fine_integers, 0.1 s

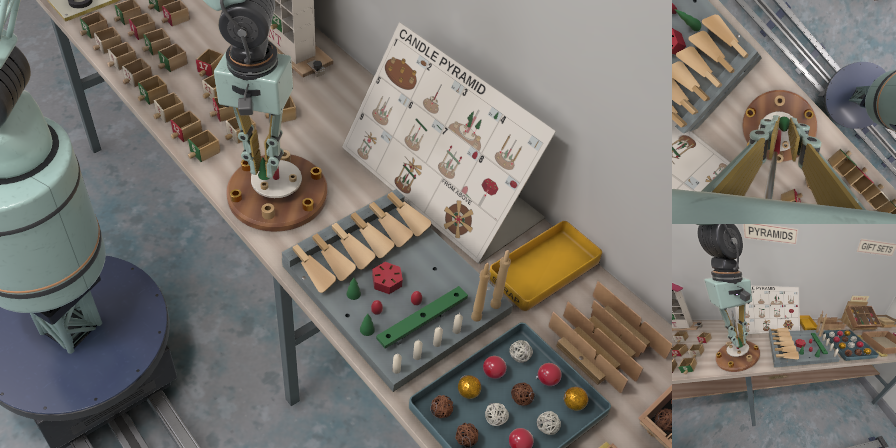R 258 -482 102, -1 -2 -100, -30 95 -2, 19. Base. Camera -647 -1267 1281, 54 37 -75, 56 -83 -1
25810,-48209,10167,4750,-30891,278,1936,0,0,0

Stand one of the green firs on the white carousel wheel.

26179,-47538,8626,4778,-31038,41,0,10,-1,-2
